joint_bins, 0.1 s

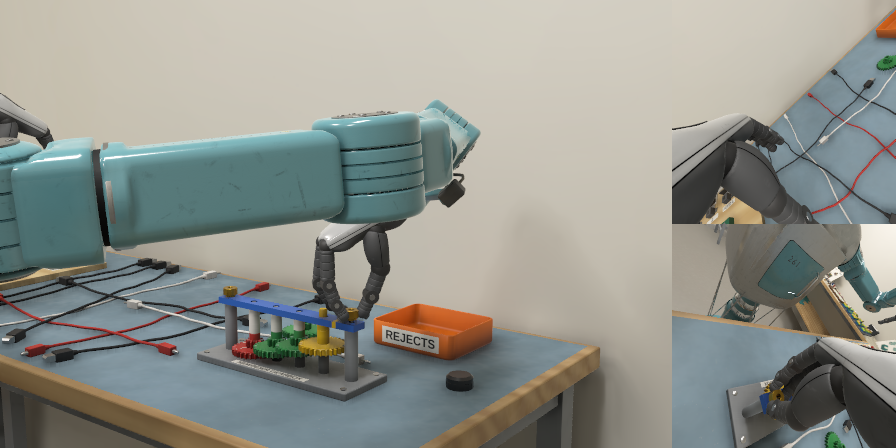R joints 107 39 -95 64 131 -98 -102, 534 -243 97, 1 0 -100, -63 77 -1, 7, tips 15 35 124, 24 58 125, 6 57 126. L joints 80 63 -33 129 72 -105 52, 460 293 206, 0 0 -100, -100 0 0, 96, tips 15 12 123, 21 -106 124, 4 -106 125. Torso joints 222. Base. Camera -269 -860 375, 77 61 -17, 62 -78 -1

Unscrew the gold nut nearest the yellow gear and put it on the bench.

128 128 129 128 128 128 127 0 128 128 128 128 128 128 128 128 128 128 128 128 128 128 128 128 255 128 128 128 128 128 128 128 128 128 128 128 128 128
